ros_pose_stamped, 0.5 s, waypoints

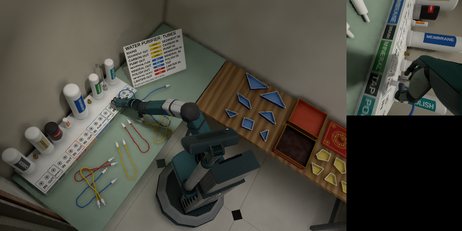R 603 372 85, 81 -6 -58, 15 98 11, 15, tips 17 26 106, 17 68 107, 6 43 74. Base. Camera -260 534 1580, 38 -26 -89, -37 -92 11
pose: {position: {x: 0.6035, y: 0.3716, z: 0.0850}, orientation: {x: 0.093, y: 0.885, z: 0.013, w: 0.456}}
gripper: {position: 0.0153}
thumb: {thumb_x: 0.0167, thumb_y: 0.0256, thumb_z: 0.1065}
index: {index_x: 0.0171, index_y: 0.0683, index_z: 0.1074}
middle: {middle_x: 0.0065, middle_y: 0.0433, middle_z: 0.0739}
base: {forward: 0.0000, left: 0.0000, turn_left: 0.000}

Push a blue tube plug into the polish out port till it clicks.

pose: {position: {x: 0.5201, y: 0.3163, z: 0.1192}, orientation: {x: 0.096, y: 0.890, z: 0.017, w: 0.445}}
gripper: {position: 0.0156}
thumb: {thumb_x: 0.0167, thumb_y: 0.0255, thumb_z: 0.1065}
index: {index_x: 0.0167, index_y: 0.0683, index_z: 0.1073}
middle: {middle_x: 0.0065, middle_y: 0.0434, middle_z: 0.0737}
